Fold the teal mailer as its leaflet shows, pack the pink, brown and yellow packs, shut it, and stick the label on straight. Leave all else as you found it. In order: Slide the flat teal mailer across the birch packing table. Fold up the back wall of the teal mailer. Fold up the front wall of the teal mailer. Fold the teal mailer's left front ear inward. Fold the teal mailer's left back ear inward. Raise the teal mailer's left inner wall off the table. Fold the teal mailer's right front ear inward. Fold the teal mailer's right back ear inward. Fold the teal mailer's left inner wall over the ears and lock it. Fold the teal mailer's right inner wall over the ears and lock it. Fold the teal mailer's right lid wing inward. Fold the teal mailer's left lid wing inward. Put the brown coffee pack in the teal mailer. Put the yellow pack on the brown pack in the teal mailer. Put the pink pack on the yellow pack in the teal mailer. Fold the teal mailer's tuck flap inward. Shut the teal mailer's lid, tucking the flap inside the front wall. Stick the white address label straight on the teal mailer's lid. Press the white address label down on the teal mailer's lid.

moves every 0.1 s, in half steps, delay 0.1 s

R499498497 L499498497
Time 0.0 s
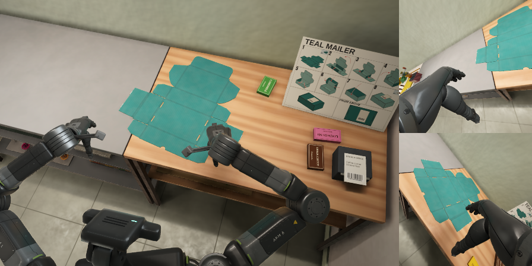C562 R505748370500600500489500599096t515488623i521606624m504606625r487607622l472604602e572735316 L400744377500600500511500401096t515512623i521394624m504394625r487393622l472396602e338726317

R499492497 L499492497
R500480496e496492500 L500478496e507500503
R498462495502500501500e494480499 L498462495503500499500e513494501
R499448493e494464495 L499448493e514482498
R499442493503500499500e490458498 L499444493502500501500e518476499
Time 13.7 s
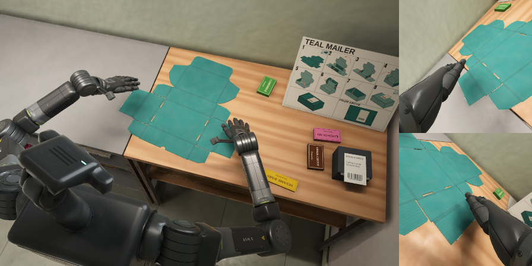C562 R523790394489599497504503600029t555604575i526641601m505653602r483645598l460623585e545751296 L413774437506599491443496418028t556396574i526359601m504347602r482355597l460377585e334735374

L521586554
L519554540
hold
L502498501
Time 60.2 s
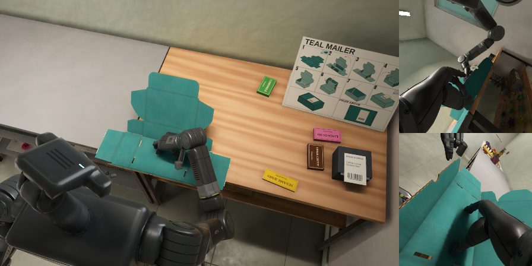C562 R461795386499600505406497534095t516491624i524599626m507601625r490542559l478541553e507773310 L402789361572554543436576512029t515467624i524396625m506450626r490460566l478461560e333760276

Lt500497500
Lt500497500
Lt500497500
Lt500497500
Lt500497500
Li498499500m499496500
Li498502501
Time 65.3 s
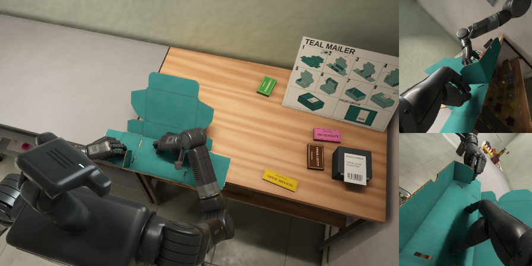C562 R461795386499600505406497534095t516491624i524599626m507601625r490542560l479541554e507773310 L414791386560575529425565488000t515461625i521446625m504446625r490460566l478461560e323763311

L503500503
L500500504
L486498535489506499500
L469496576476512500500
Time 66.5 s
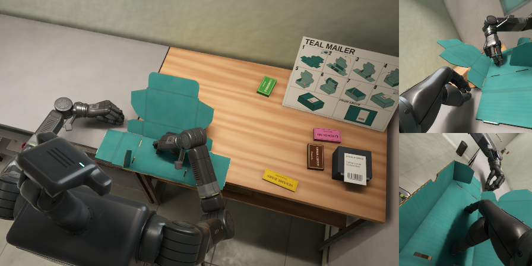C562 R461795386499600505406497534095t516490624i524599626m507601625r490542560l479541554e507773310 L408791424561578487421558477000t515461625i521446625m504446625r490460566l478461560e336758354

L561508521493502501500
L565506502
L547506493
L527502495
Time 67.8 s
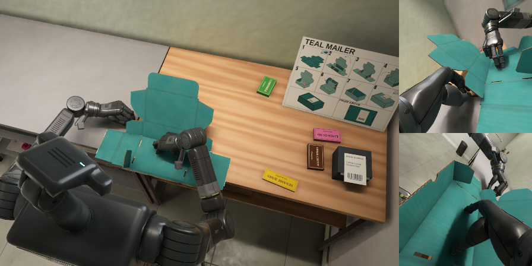C562 R461795386499600505406497534095t516490624i524599626m507601625r490542560l479541554e507773310 L418791420555582486418552477001t515461625i521445625m504446625r490460566l478461560e340760356

L494498442511496518500i499502500
L505498443512494517500i499503500
L513498444513492515500i499503499
Rr500500499l500500499 L524496447513488510500i500502499
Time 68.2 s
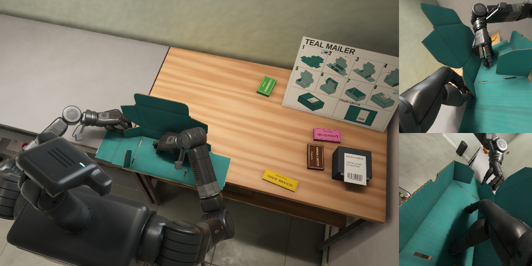C562 R461795386499600505406497534095t516490624i524599626m507601625r490542560l479541554e507773310 L416791409546589495413544477000t515461625i520447626m504446625r490460566l478461560e328757349

L533494453511486505500i501499500
L542492462509486500500i502496500
L548494472507486499500i503494501
L555496481505486498500i502494501
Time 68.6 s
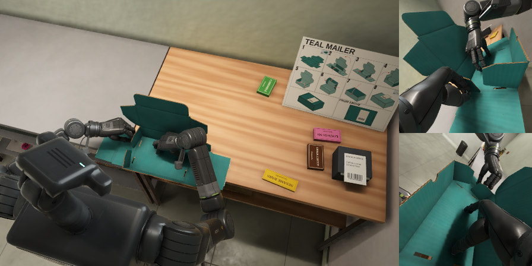C562 R461795386499600505406497534095t516490624i524599626m507601625r490542559l478541553e507773310 L422789400543590505414543473000t515461625i521446625m504446625r490460566l478461560e323756343

L559500492504486500500i501495501
L558504503502488501500i499500500m499499500
L557508511502490501500i498504500
L553512523499492502500m499497501
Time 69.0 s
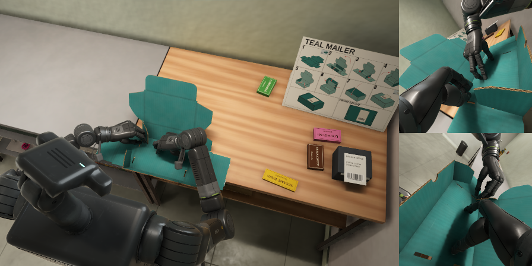C562 R461795386499600505406497534095t516490624i524599626m507601625r490542559l478541553e507773310 L433790399543590511417544466002t515461624i522442626m504447625r490460566l478461560e329761342

L547514526500494500500m499497502
L532512521m500496502
L511506510
L483496494500502500500m502497502
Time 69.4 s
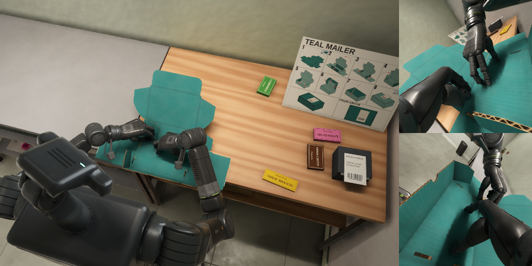C562 R461795386499600505406497534095t516490624i524599626m507601625r490542559l478541553e507773310 L441792402542590512418544463001t515461624i521445626m503445625r490460566l478461560e338766344

L462488482500504500500m502498502
L448486483499506502500m502501500
L445490490497510501500m500505498
L442498502497514501500m499505496
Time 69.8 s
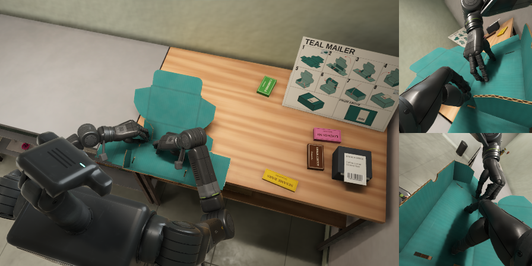C562 R461795386499600505406497534095t516490624i524599626m507601625r490542559l478541553e507773310 L435790400542590512417544465002t515461624i521445626m505443627r490460566l478461560e332763342

L441502512496516500500m498503498
L440502521496514500500m499500500
L445502523494514499500m500498501
L464502516
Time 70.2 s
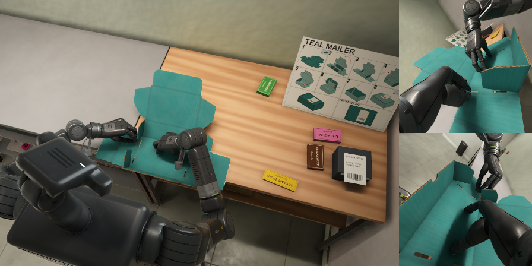C562 R461795386499600505406497534095t516490624i524599626m507601625r490542559l478541553e507773310 L422789401543590505414543473000t515461624i521445626m504447625r490460566l478461560e323755344

hold
hold
Rt499509502
hold
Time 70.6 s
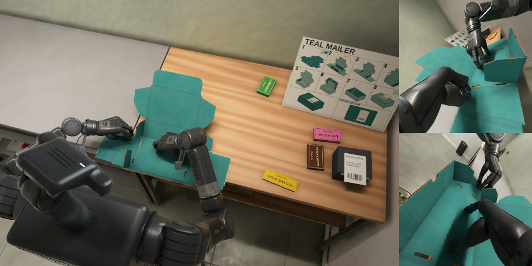C562 R461795386499600505406497534095t516490624i524599626m507601625r490542559l478541553e507773310 L418790402543590503413543475000t515461625i521445626m504446625r490460566l478461560e321753344

Rm499500501 L485494500501500498500t500505500i503495499m502494500
Ri499500500r500500499 L452482493503498493500t500511500i503487500m502488500
L426476479508496484500t500516500i502485500m502484500
Rt499508502i500501500m500501501 L417478460513492477500t500518500i501484500m500483500
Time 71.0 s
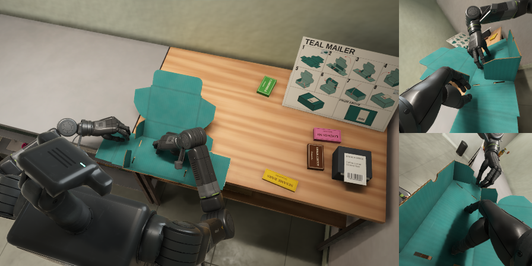C562 R461795386499600505406498534096t516490624i524599626m507601624r490542559l478541553e507773310 L413787401546589505415546475015t515468625i524437626m506438625r490460566l478461560e319751341

Rt499507501r500500501l500500501 L422484444515492472500t500518500i500483500m500482501
Rt499506501m500502501r500500502 L425490432516490470500t500518500i500482500m500483501
Ri500502499l501499502 L427496429514490469500m500488500
Rt499506501r500499502l501499502 L427506424513490473500
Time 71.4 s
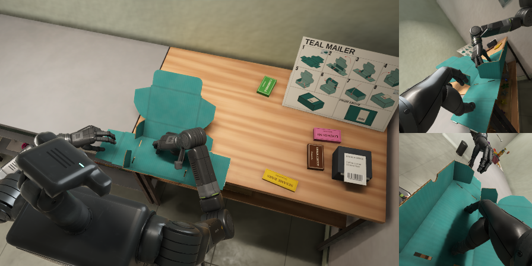C562 R461795386499600505406498534096t516489623i524599626m507601624r490542560l478541554e507773310 L398784390561578516426563476059t515490625i524416626m506416626r490460566l478461560e310749320

Rt499505502r500499502 L432522427512492479500
Rr500499502l500500502 L440540430509496486500
Rt499504502r500500502 L454560443504498491500e532510431
Rr500500502l500500502 L466578460
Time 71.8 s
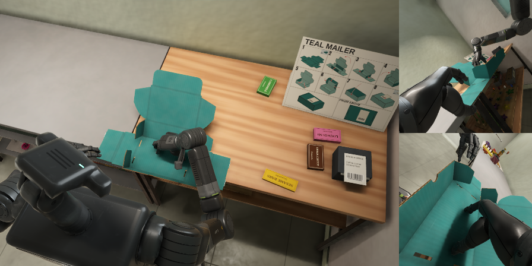C562 R461795386499600505406497534095t516489624i523598627m506601625r490541562l479540556e507773310 L385788376569568525436573478067t515494625i524412626m506412625r490460566l478461560e316753294

Rt499505501 L480596477
Rt499509502i500501500m500500501 L494604495
Rt499512503i500499500m500499501r500500497l500500498 L506604511e538544533
Rt499510502i500500499m500500501 L515594529e535544547
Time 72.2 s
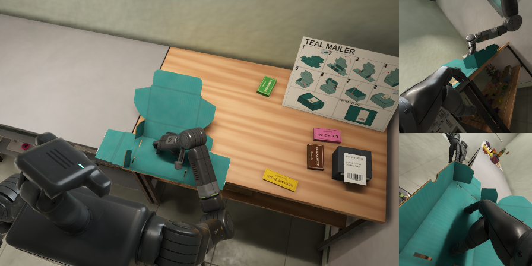C562 R461795386499600505406497534096t516489623i524599627m507601625r490541564l479540558e507773310 L382806372570566525437575478067t515494625i524412626m506412625r490460566l478461560e323758290

Rt499508502 L526572549
Rm500500501r500501498l501501498 L535550567
Rt499507501i500500501m500501501 L532526563
Rt499506501r499500500l501500500 L521510541
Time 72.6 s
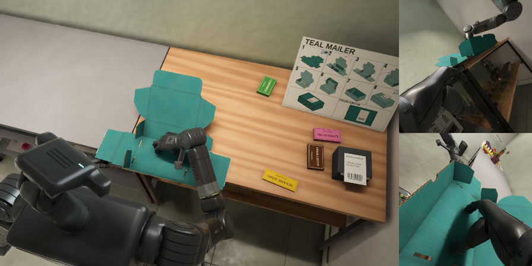C562 R461795386499600505406497534096t516489624i524600625m507601624r490541560l479540555e507773310 L386819382571566525437575478067t515494625i524412626m506412625r490460566l478461560e330767301

Rt499505501r500500502l500499501
R503528497i500501499m499502501l500499502
Rr500500502
Rt499505501r500499502l500500502
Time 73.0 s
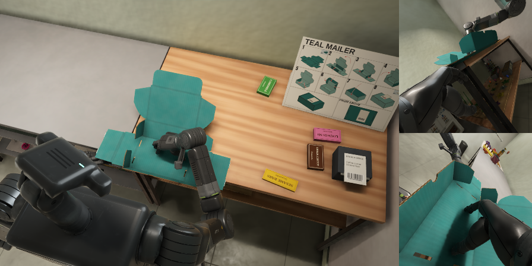C562 R461795386499600505406498534096t516489623i524599626m507601624r490541562l479540556e507773310 L388820385570567525437574478067t515494625i524412626m506412625r490460566l478461560e332769305

hold
Rt499504501r500500502 L505484503499502502500
Rl500500501 L512456503500506500500
L518432504500510500500e467478500
L520422505500512500500e463474505
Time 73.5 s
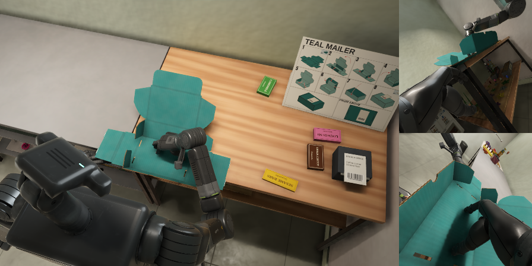C562 R461795386499600505406497534096t516489623i523598627m507600624r490541564l478540558e507773310 L389817385570567524436574478067t515494625i524412626m506412625r490460566l478461560e331768305

L524420509500514500500e463474514
L530420512500516500500
L535424514499522502500
L538426513500524500500
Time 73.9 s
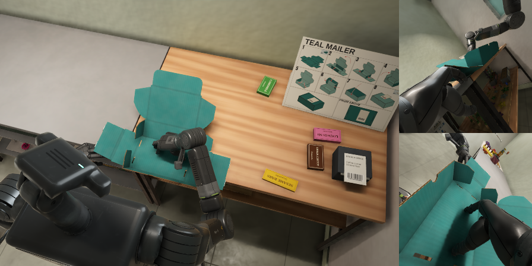C562 R461795386499600505406497534096t515488623i523598627m506600624r490541564l478540558e507773310 L392804385572567519435574483067t515494625i524412626m506413625r490460566l479461560e324763307

Rr500500501 L542430515498528499500
L543434516498530499500
L549440518500532500500
Rl501500501 L553448518500534500500
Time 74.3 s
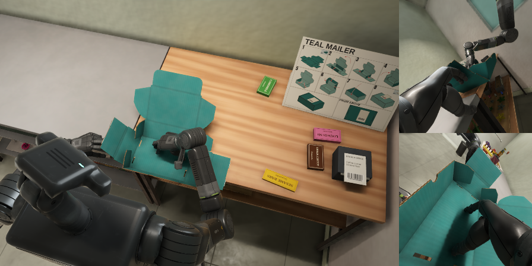C562 R461795386499600505406497534096t516488623i523598627m506600624r490541565l478540558e507773310 L400788387574567504433574496066t515494625i524412626m506413625r490460566l479461560e321761318

L559456516500534500500m500498500e522498585
L559466512500532500500
L547476508500524500500
Lm500501500
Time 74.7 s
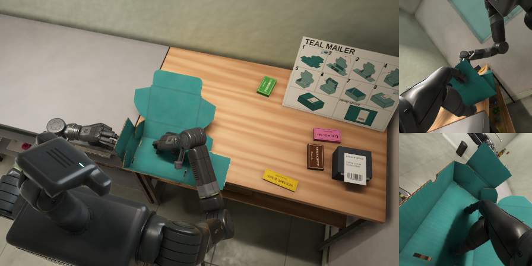C562 R461795386499600505406497534096t516488623i523598627m506600624r490541565l479540559e507773310 L410779389573567488434574511066t515494625i524414626m506412625r490460566l479461560e325761334

L493502506498498499500i500498499m500501500
L462514507498490499500i500497499
L440522510499484502500
L432526515499484502500
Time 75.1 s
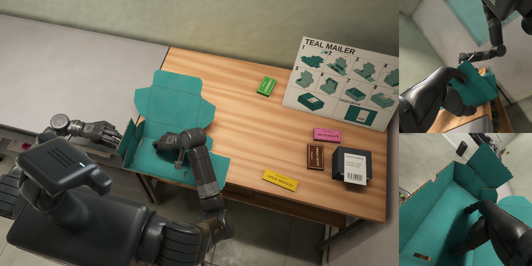C562 R461795386499600505406497534096t516488623i523598627m506600624r490541565l479540559e507773310 L410779390573567486435575512067t515494625i524413625m506412625r490460566l479461560e326761336

L428528517500484500500
L428528517500486500500i500501501e477486478
L442524515500490500500
L469512510
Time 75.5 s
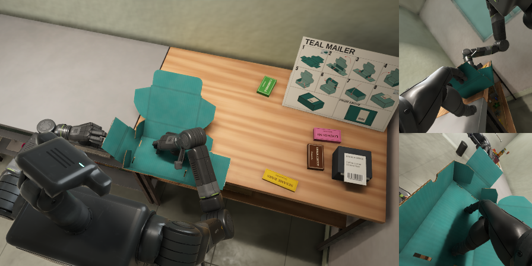C562 R461795386499600505406497534096t515488623i523598627m506600624r490541565l479540559e507773310 L396784393574567494434575505067t515494625i524411625m506413625r490460566l479461560e321759330

hold
hold
hold
R508514497t500515503i500499500m500499502 L489466510500498513500t500506500i500495500m500494500
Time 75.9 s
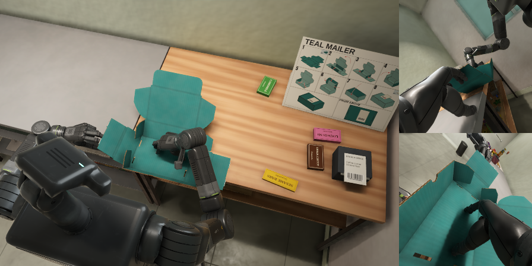C562 R461795386499600505406497534096t516488623i523598627m506600624r490541565l479540559e507773310 L392786394574567495434575504067t515494625i524412626m506413625r490460566l479461560e320758329

R511500496t500526503i500494501m500494502r500500497l500500498 L476434518501494527500
R513494495t501538502i500488502m500487502 L483414517503494537500
R514490493t501537500i499487501m500484500l500500497 L505422509502496538500
R519494491t501528497i500491499m500489499r500500497 L530428503502498538500e459424541
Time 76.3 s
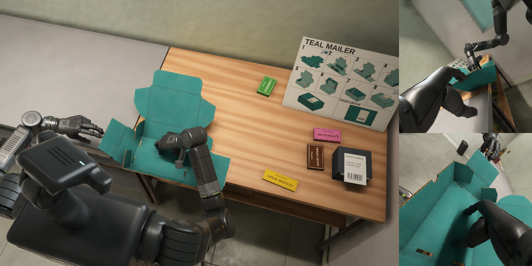C562 R462794385500600504406499534062t515513626i523587629m506592626r490541563l479540557e508772310 L388775396562579498422562503077t515500625i524408626m506407625r490460566l479461560e313750330

R522496490t502527490i500481494m500479495l501501498 L549434499500500538500e473428554
R524498491t501520492i500483494r500500497l501501498 L566444495500500538500
R522498490t499493502i501521498m500500501r500499505l500499504 L574456492501500536500i500499500
R524500491t498487506i501525501m500504503 L585474489502498534500
